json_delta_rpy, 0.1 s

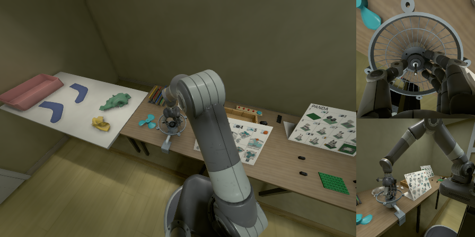R 488 390 121, 0 0 -100, 59 -81 0, 40, tips 0 -32 176, 30 29 178, 0 32 178, -30 29 178. Base. Camera 10 180 851, 58 20 -79, 32 -95 0

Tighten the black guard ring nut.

{"arm": {"position": {"x": -0.1, "y": 0.2, "z": -0.5}, "rotation": {"roll": 0.2, "pitch": 0.1, "yaw": -11.4}, "grip": 0.17}}
